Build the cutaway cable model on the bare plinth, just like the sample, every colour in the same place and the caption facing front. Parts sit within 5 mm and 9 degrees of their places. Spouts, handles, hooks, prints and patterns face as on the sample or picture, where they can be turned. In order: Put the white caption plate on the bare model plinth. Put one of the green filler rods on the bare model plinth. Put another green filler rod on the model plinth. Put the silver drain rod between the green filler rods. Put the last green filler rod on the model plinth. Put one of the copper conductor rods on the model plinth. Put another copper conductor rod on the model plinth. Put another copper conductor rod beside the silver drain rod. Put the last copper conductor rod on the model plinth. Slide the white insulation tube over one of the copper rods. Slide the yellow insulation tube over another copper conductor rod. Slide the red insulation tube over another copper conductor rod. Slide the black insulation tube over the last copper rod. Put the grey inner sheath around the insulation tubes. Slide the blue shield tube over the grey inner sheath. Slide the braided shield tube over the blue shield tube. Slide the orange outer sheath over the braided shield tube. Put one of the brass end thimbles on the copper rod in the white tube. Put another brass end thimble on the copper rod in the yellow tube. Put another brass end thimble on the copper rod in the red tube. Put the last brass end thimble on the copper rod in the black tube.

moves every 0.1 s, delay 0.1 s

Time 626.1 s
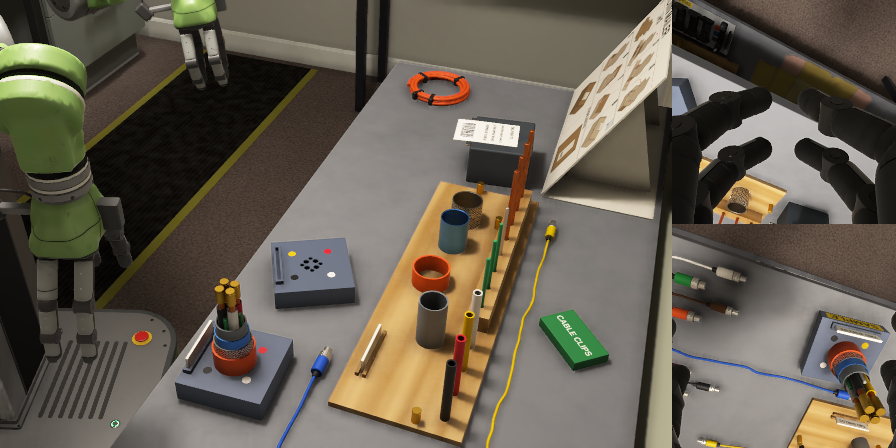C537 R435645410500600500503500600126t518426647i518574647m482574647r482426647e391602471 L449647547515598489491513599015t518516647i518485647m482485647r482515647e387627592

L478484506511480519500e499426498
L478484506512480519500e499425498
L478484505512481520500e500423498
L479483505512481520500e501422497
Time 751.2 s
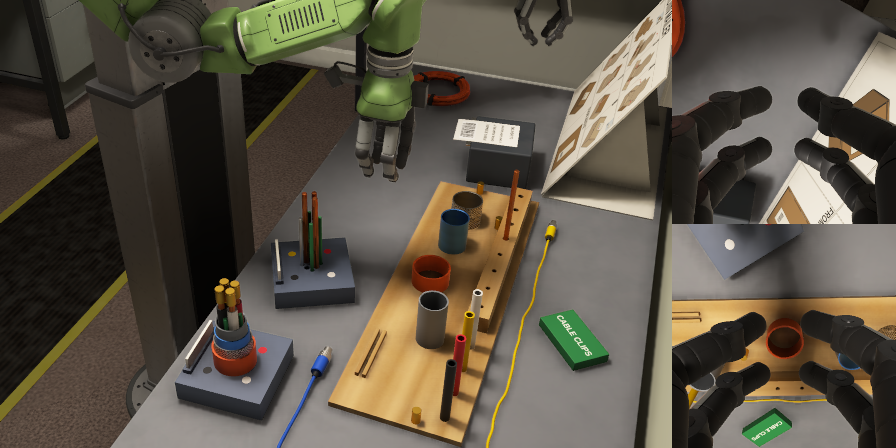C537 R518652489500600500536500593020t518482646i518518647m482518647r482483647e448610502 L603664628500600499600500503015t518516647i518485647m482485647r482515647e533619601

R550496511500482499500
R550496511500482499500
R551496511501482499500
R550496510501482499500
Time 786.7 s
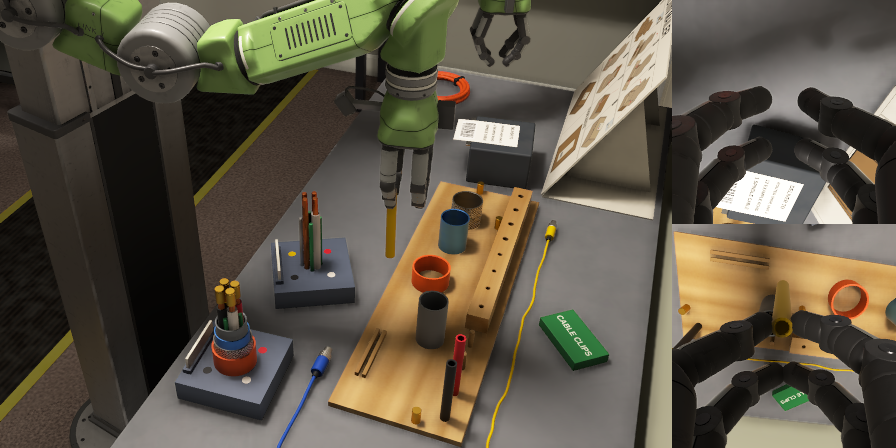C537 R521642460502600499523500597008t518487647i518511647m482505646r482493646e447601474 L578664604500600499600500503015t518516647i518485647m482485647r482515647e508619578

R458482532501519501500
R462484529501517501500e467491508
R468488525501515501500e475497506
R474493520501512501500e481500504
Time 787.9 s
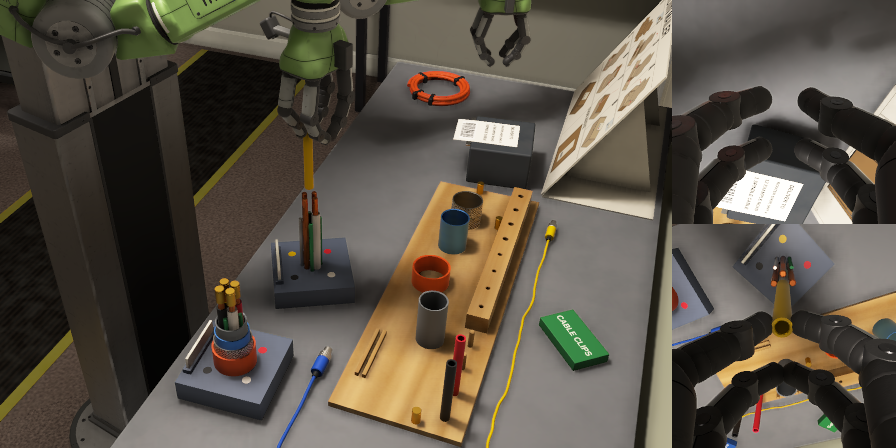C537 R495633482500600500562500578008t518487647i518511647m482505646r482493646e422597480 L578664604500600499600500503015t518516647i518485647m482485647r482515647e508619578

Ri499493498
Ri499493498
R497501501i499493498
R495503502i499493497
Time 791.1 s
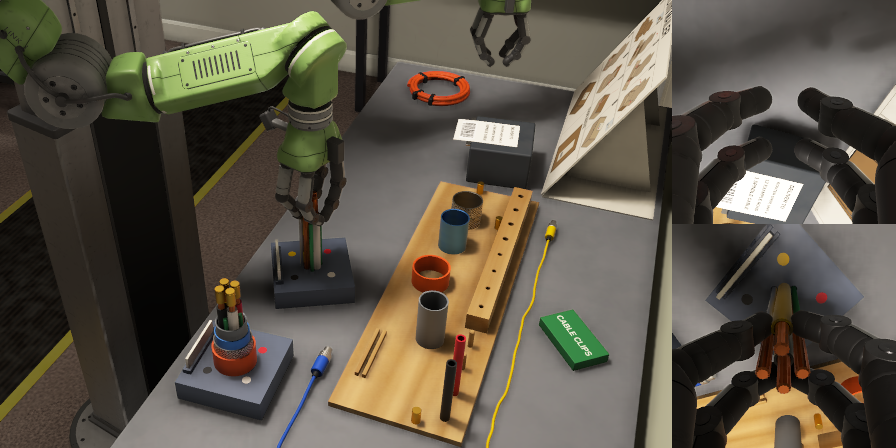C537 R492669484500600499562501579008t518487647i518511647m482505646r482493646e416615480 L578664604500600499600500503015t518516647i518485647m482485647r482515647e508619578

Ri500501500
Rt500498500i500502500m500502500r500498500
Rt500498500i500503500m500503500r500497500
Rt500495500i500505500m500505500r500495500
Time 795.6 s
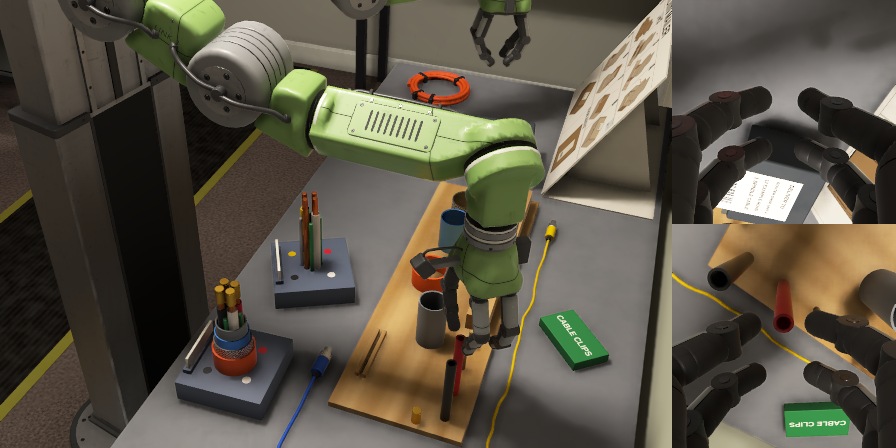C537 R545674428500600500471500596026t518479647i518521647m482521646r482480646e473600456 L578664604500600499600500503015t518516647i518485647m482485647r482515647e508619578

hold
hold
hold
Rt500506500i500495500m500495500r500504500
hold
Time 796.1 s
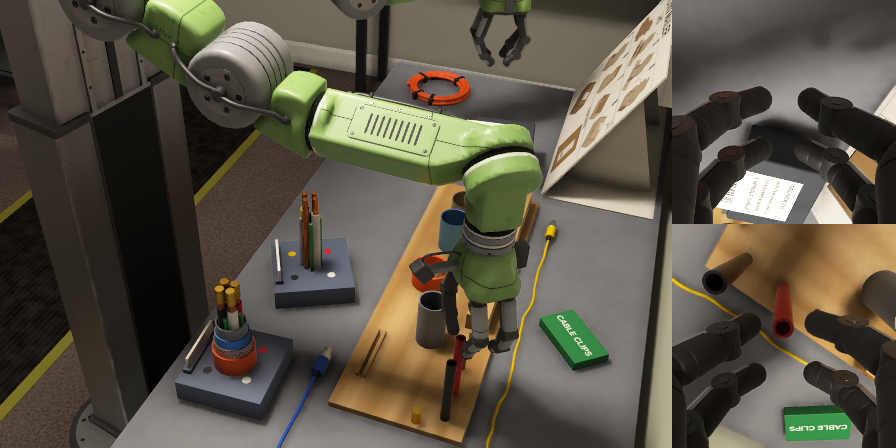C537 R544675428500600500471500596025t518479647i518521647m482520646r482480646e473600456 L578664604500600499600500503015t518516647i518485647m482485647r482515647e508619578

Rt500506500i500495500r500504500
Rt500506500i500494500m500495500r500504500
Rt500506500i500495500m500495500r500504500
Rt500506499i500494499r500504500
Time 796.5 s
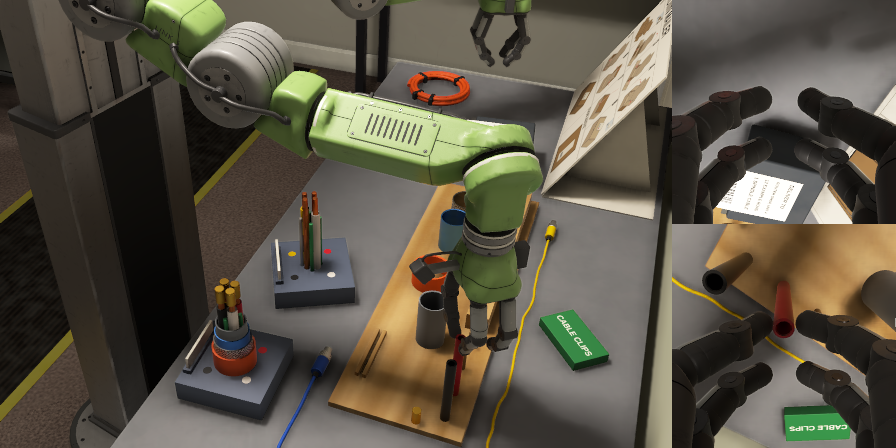C537 R545676428500600500471500596011t518487647i518514647m482515647r482485646e473600456 L578664604500600499600500503015t518516647i518485647m482485647r482515647e508619578

Rt500501499i500499499m500495500r500504500
Ri500499499m500495500r500504500
Rm500495500r500504500
Rm500495500r500504500
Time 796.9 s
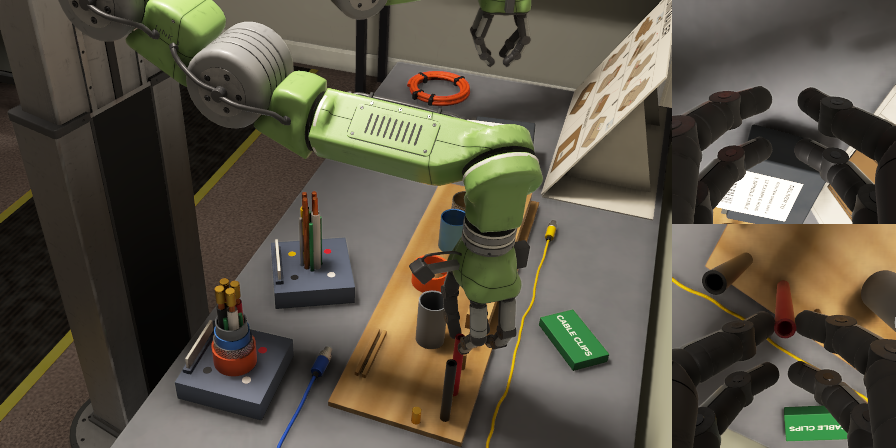C537 R544675428500600500471500596010t518488647i518514647m482510647r482489646e473600456 L578664604500600499600500503015t518516647i518485647m482485647r482515647e508619578

Rm500496500r500504500
Rm500497500r500504500
Ri500498499m500498499r500501499
Rt500504499i500494498m500495497r500504498
R499497500
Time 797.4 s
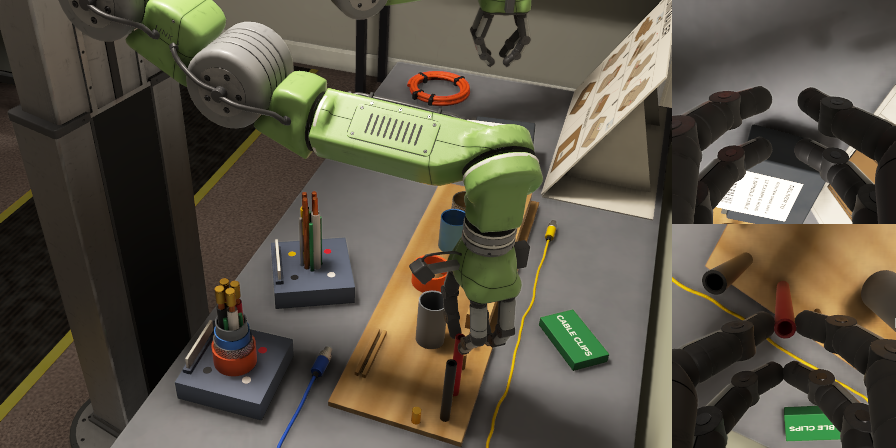C537 R545675428500600500471500596010t518488647i518514647m482506647r482492647e473600456 L578664604500600499600500503015t518516647i518485647m482485647r482515647e508619578

R499493500m500495498r500505498
R499487500
R498479500
R496471502500499500500
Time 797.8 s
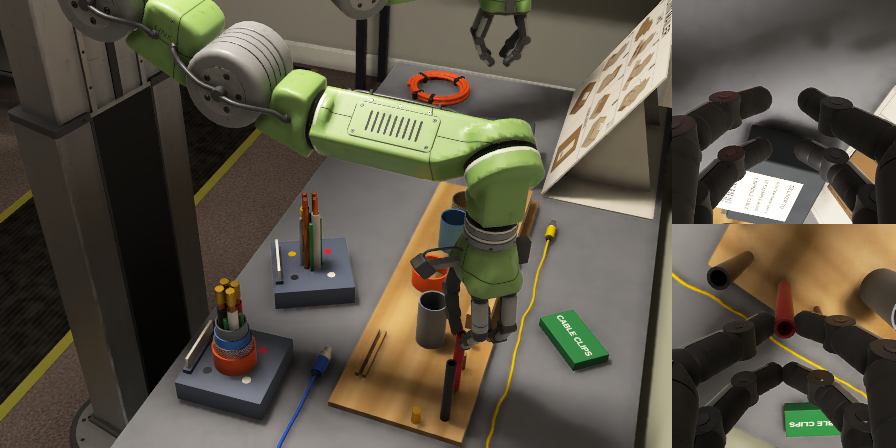C537 R545673428500600500471500596009t518488647i518513646m482505646r482492646e473600456 L578664604500600499600500503015t518516647i518485647m482485647r482515647e508619578

R493467507500498500500
R487467516500496500500
R479470527500493500500
R473473535500490501500
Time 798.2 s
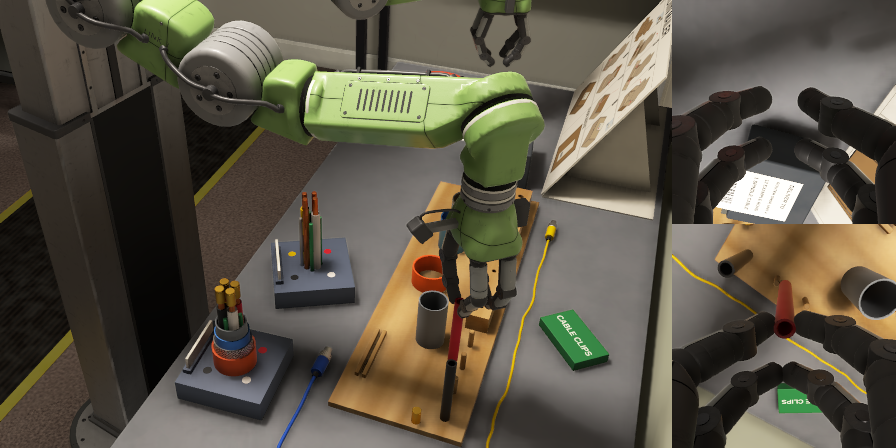C537 R542660431501600499469501595009t518488647i518513646m482505646r482492646e469601459 L578664604500600499600500503015t518516647i518485647m482485647r482515647e508619578

R470475540501489501500e477511520
R469476542501489501500
R468479542501488501500
R467480542501488501500e472494519
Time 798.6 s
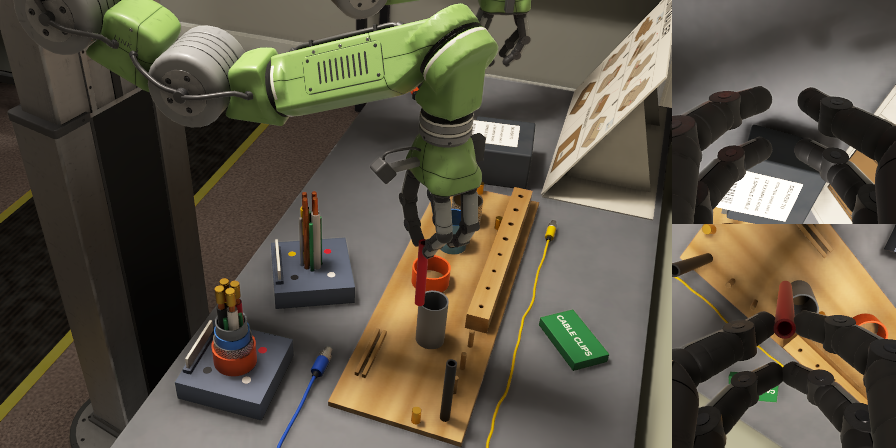C537 R531649447501600499455501589009t518488647i518513646m482505646r482492646e458607468 L578664604500600499600500503015t518516647i518485647m482485647r482515647e508619578

R467481542501488501500e469486518
R467481543501488501500e469480517
R467481544501488502500e469478515
R467480543501488502500e470481513
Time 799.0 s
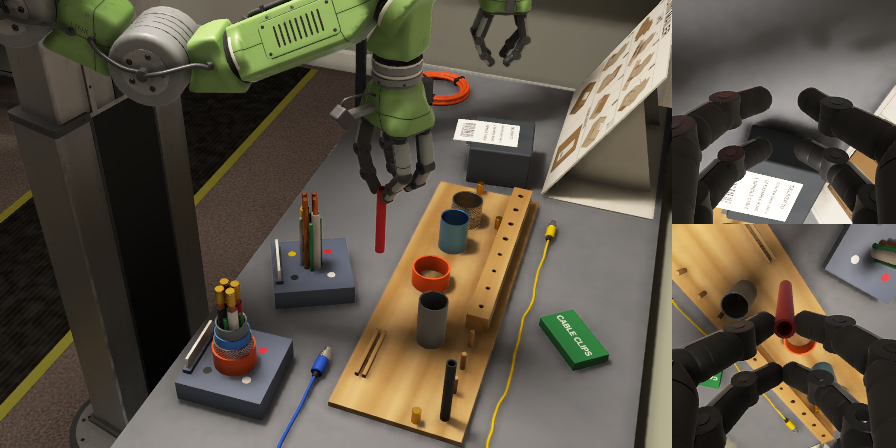C537 R520642462502600499442502582009t518488647i518513646m482505646r482492646e444603476 L578664604500600499600500503015t518516647i518485647m482485647r482515647e508619578

R468481541501489501500e473486511
R471484538501490501500e476489508
R474488533501491501500e481491506
R478493527501492501500e485498504
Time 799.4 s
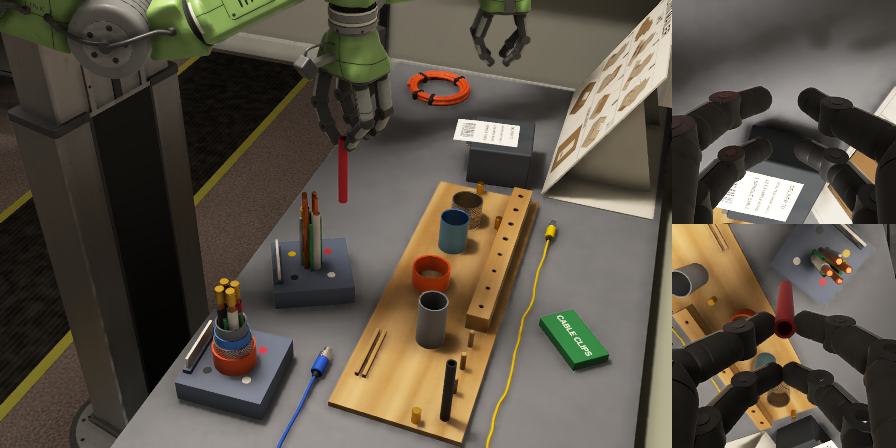C537 R505633482501600499428501570009t518488647i518513646m482505646r482492646e432597480 L578664604500600499600500503015t518516647i518485647m482485647r482515647e508619578

R483500522501494501500
R487505515500496501500
R491506509500497501500
R494505505
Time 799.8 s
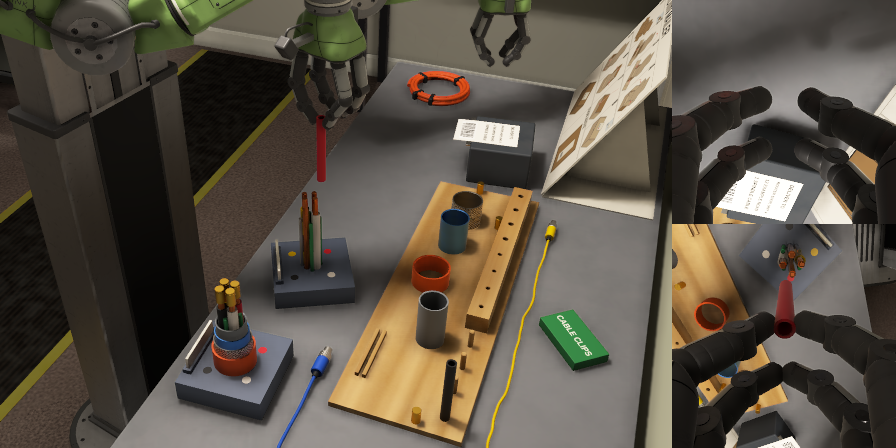C537 R499632490501600500423501563009t518488647i518513646m482505646r482492646e426597481 L578664604500600499600500503015t518516647i518485647m482485647r482515647e508619578

R497503503
hold
hold
hold
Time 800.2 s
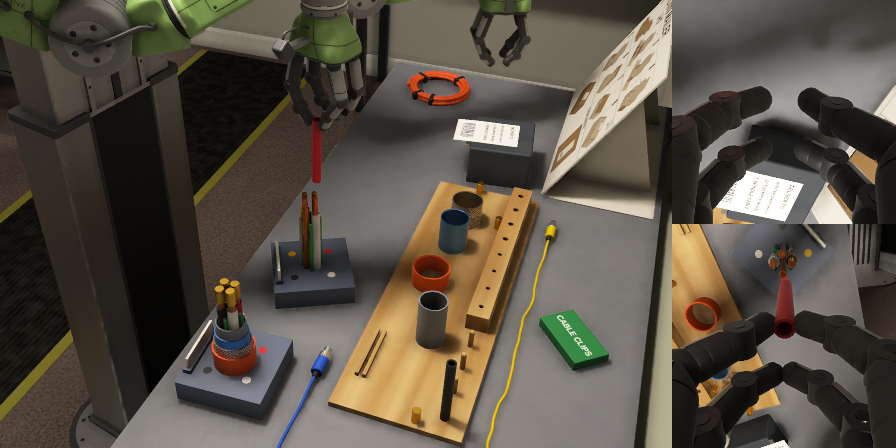C537 R497634492500600500421500562009t518488647i518513646m482505646r482492646e426598482 L578664604500600499600500503015t518516647i518485647m482485647r482515647e508619578

R497501497
R496503494
R496505494
R497506495
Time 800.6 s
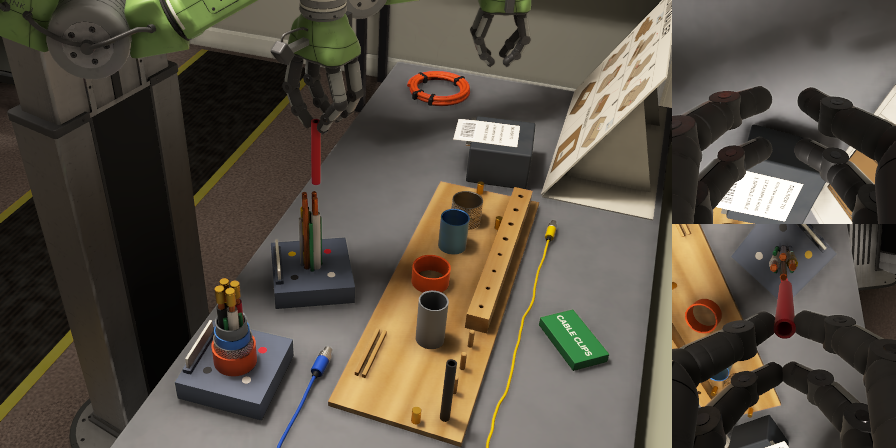C537 R497634491500600500422500562009t518488647i518513646m482505646r482492646e425598481 L578664604500600499600500503015t518516647i518485647m482485647r482515647e508619578

R497506497
R498506499
R499506500
R499506500
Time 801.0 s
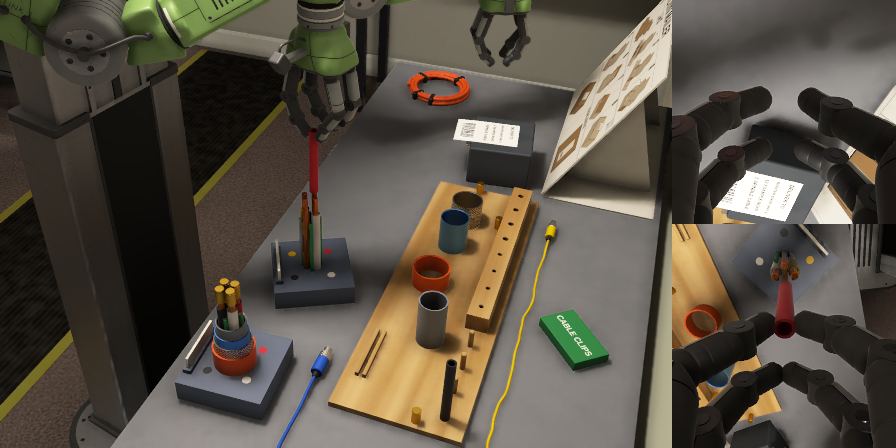C537 R496637490500600500421500562009t518488647i518513646m482505646r482492646e424601481 L578664604500600499600500503015t518516647i518485647m482485647r482515647e508619578

R498508500
R497511500e496506499
R497516500e495505499
R498521500e495506499
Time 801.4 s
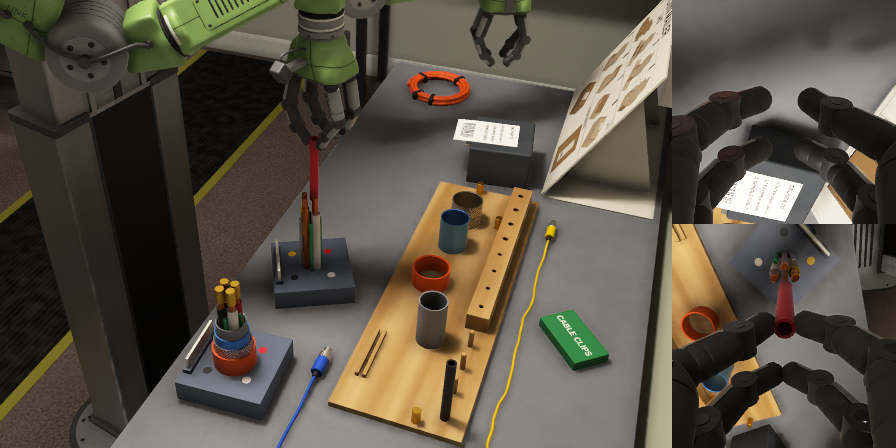C537 R496640490500600500421500562009t518488647i518513646m482505646r482492646e424603481 L578664604500600499600500503015t518516647i518485647m482485647r482515647e508619578

R498526500
R499528500t500504498i500496499
R499530500
R499530500501500499500
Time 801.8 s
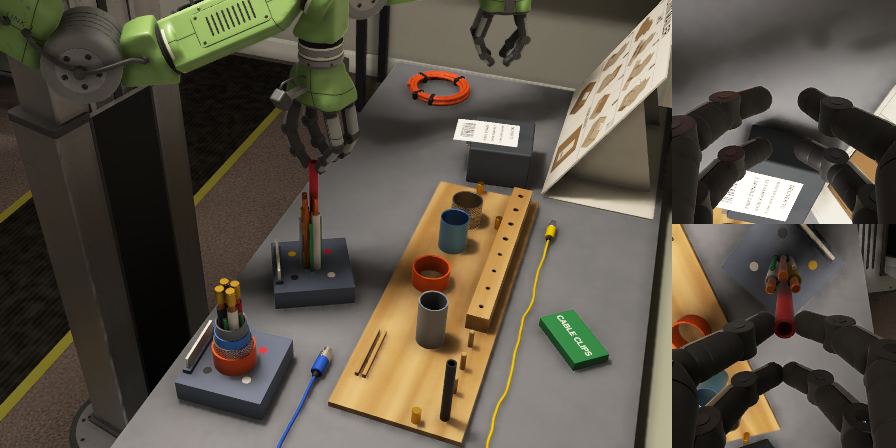C537 R496650490500600500421500562009t518488647i518513646m482505646r482492646e422607481 L578664604500600499600500503015t518516647i518485647m482485647r482515647e508619578

R499528500
R499524500
R498520500
R498516500
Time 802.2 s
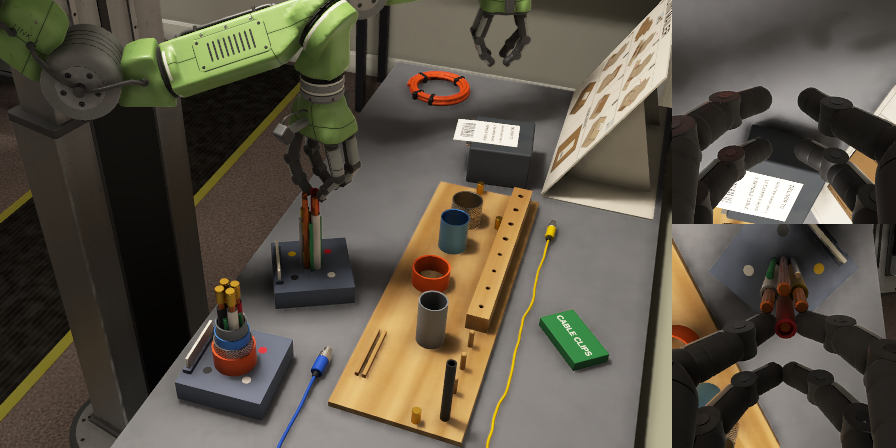C537 R496663491500600500421500562009t518489646i518514647m482505646r482492646e420612481 L578664604500600499600500503015t518516647i518485647m482485647r482515647e508619578

R498512500
R499508500
R499503500
hold
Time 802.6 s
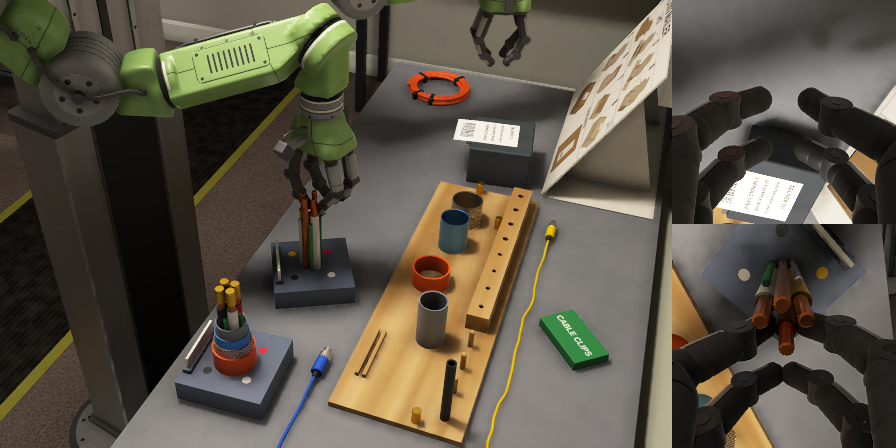C537 R496669491500600500421500562009t518489646i518514647m482505646r482492646e420614481 L578664604500600499600500503015t518516647i518485647m482485647r482515647e508619578

hold
Rt500502499i500497499m500497499r500503499
Rt500501500i500499500m500499500r500501500
Rt500499500i500501500m500501500r500499500
Rt500498500i500502500m500502500r500498500
Rt500498500i500502500m500502500r500498500
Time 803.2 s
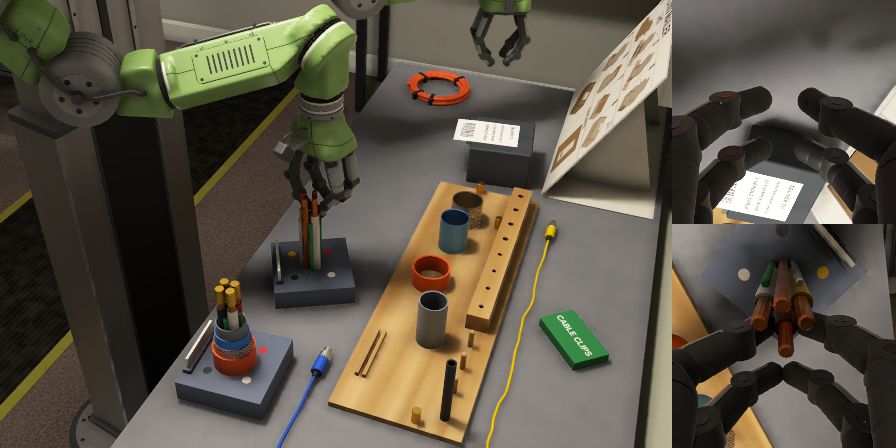C537 R496669491500600500421500562010t518488647i518515647m482506647r482492647e420615480 L578664604500600499600500503015t518516647i518485647m482485647r482515647e508619578

Rt500497500i500503500m500503500r500497500
Rt500493500i500507500m500511500r500491500
Rm500513500r500490500
Ri500503500
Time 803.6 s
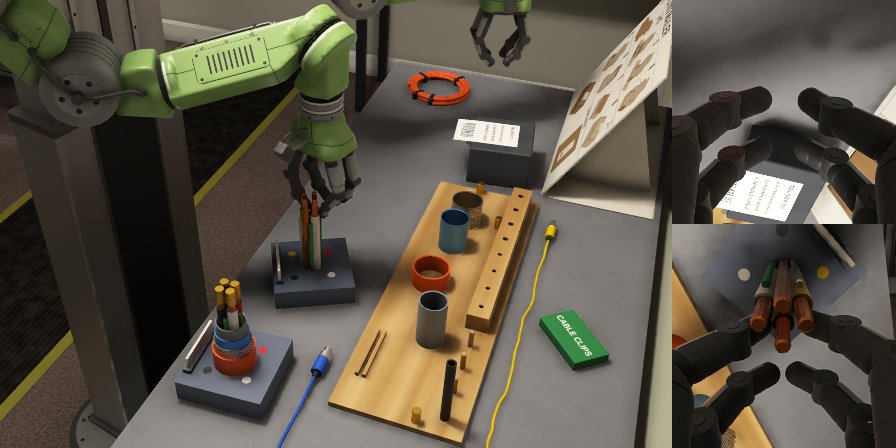C537 R496669491500600500421500562018t518484647i518518647m482510647r482488646e420615480 L578664604500600499600500503015t518516647i518485647m482485647r482515647e508619578

Rt500498500
Rr500498500
hold
hold
hold
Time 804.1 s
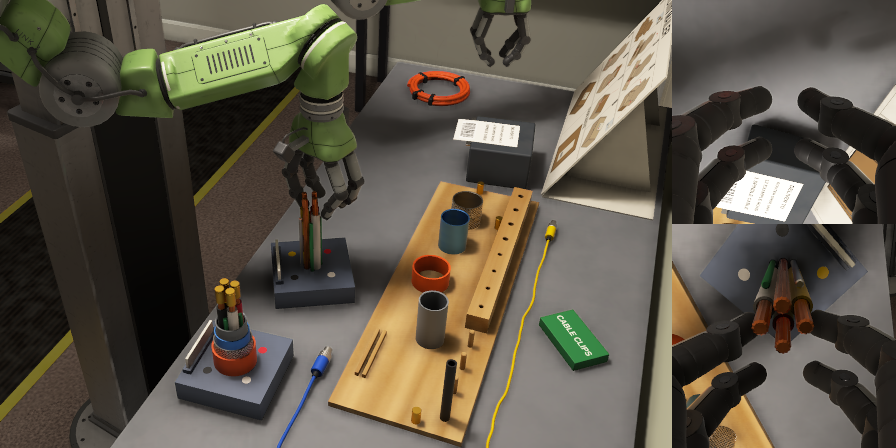C537 R496669491500600500421500562025t518480647i518521647m482520647r482480647e420615480 L578664604500600499600500503015t518516647i518485647m482485647r482515647e508619578

R499497499
R499493499
R498487500
R498478500
R500471498
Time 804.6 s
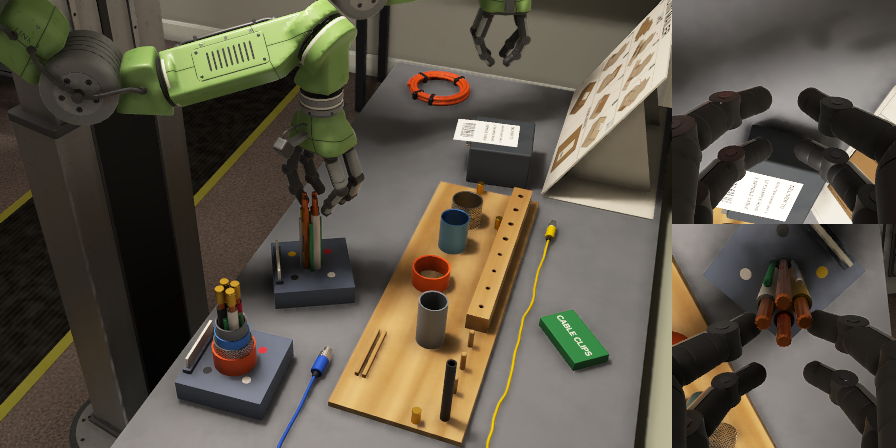C537 R496667490500600500421500562025t518480647i518521647m482520647r482480647e420614480 L578664604500600499600500503015t518516647i518485647m482485647r482515647e508619578

R503469494
R507474487
R512485476
R518495467
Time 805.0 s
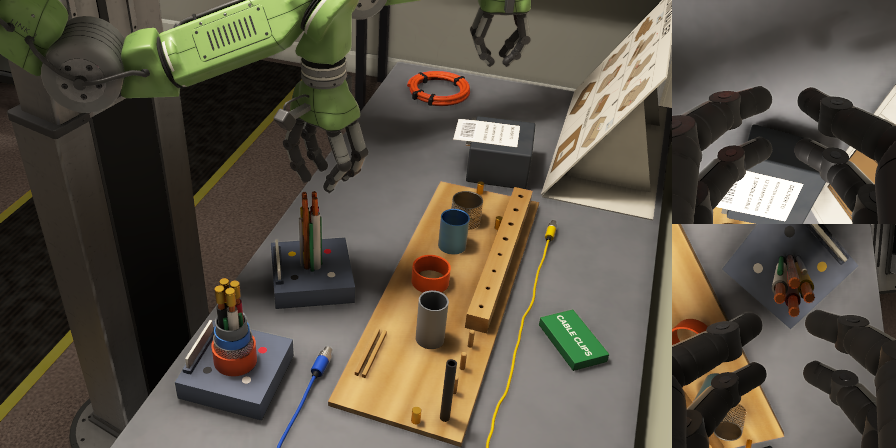C537 R498655488501600501421500562025t518480647i518521647m482520647r482480647e422609481 L578664604500600499600500503015t518516647i518485647m482485647r482515647e508619578

R524502459
R527505454
R528506451
R528506451499501499500
